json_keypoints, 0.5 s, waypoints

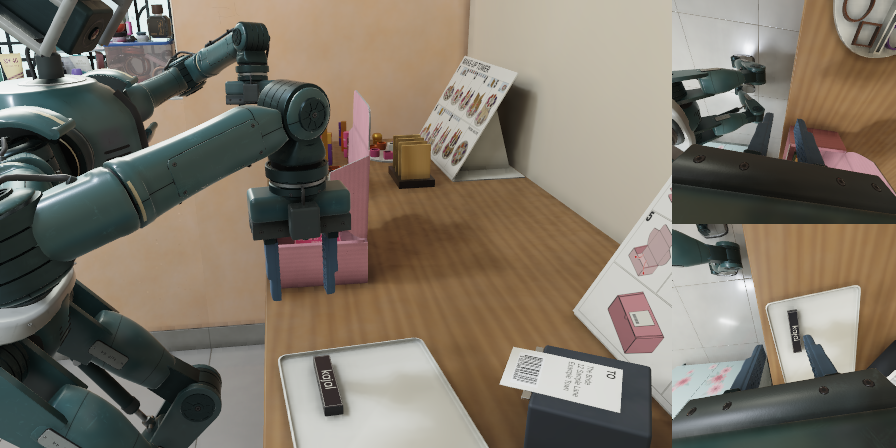R 401 -372 934, 0 0 -100, 99 13 0, 53. L 333 257 969, -2 -17 -98, 100 -9 0, 30. Base. Camera 386 -1012 1259, 8 93 -36, 99 -10 -3
{"right": {"points": [401.4, -372.6, 1053.7, 365.0, -377.1, 933.7, 437.7, -367.7, 933.7]}, "left": {"points": [335.1, 278.1, 1087.1, 357.9, 255.0, 968.8, 307.9, 259.7, 968.9]}, "base": [0.0, 0.0, 0.000]}

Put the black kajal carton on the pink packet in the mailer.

{"right": {"points": [420.8, -401.9, 1017.3, 384.5, -405.6, 897.3, 457.6, -400.8, 897.4]}, "left": {"points": [335.3, 277.9, 1087.1, 358.1, 254.9, 968.9, 308.1, 259.5, 969.0]}, "base": [-0.2, 0.0, 0.000]}
